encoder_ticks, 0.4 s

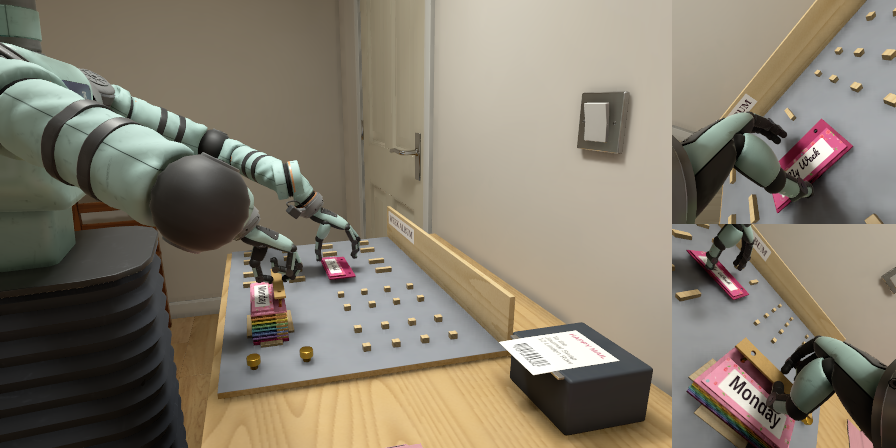R joints 56 51 -77 132 59 -112 136, 377 -134 89, -1 0 -100, 99 -11 -1, 5, tips 15 25 91, 15 51 92, 4 34 54. L joints 62 34 -71 89 52 -77 92, 542 65 54, 0 0 -100, -99 11 0, 67, tips 13 1 104, 18 -79 105, 3 -79 106. Torso joints 292. Base. Camera 271 -861 392, 27 92 -27, 96 -29 -4
2681,2632,1168,3553,2723,773,3597,5,15,25,91,15,51,92,4,34,54,2750,2435,1237,3061,2639,1174,3100,67,13,1,104,18,-79,105,3,-79,106,292,0,0,2048

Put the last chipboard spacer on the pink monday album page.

2674,2628,1164,3541,2712,786,3589,0,15,31,88,16,45,89,5,34,53,2749,2435,1237,3061,2637,1176,3099,67,13,1,104,18,-79,105,3,-80,106,292,0,0,2048
